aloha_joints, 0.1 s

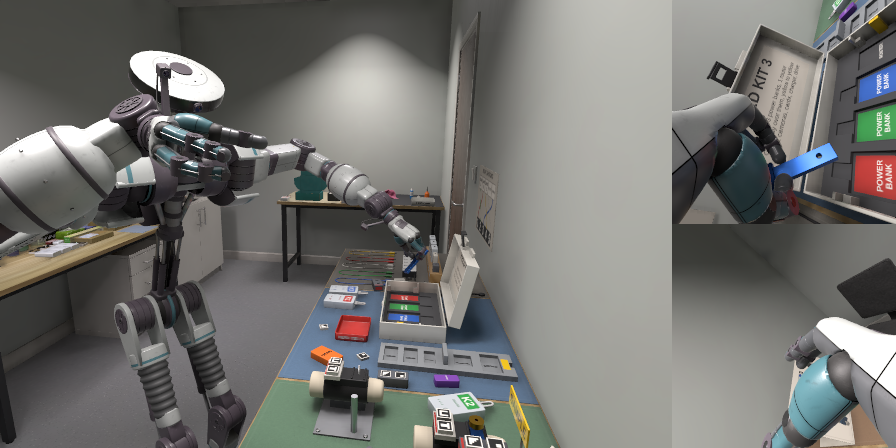R joints 73 65 -28 136 -150 85 -33, 669 -310 594, 87 46 -18, 44 -89 -13, 119, tips 21 -14 152, 30 130 154, 6 130 155. L joints 95 110 -102 116 57 -16 -3, 489 667 155, 33 34 -88, -89 41 -18, 7, tips 24 -37 134, 27 -73 136, 9 -56 78. Torso joints 522. Base. Camera 1140 -712 626, -58 78 -22, 80 60 0
[1.659, 1.921, -1.775, 2.031, 0.998, -0.285, -0.046, 0.06, 0.024, -0.037, 0.134, 0.027, -0.073, 0.136, 0.009, -0.056, 0.078, 1.270, 1.135, -0.494, 2.366, -2.616, 1.483, -0.580, 1.00, 0.021, -0.014, 0.152, 0.030, 0.130, 0.154, 0.006, 0.130, 0.155, 0.522, 0.000, 0.000, 0.000]

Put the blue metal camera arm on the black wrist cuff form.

[1.544, 1.900, -1.679, 2.104, 1.151, -0.282, -0.271, 0.00, 0.025, -0.046, 0.131, 0.028, -0.066, 0.133, 0.009, -0.056, 0.078, 1.272, 1.134, -0.495, 2.365, -2.616, 1.484, -0.582, 1.00, 0.021, -0.014, 0.152, 0.030, 0.130, 0.154, 0.006, 0.130, 0.155, 0.521, 0.000, 0.000, 0.000]
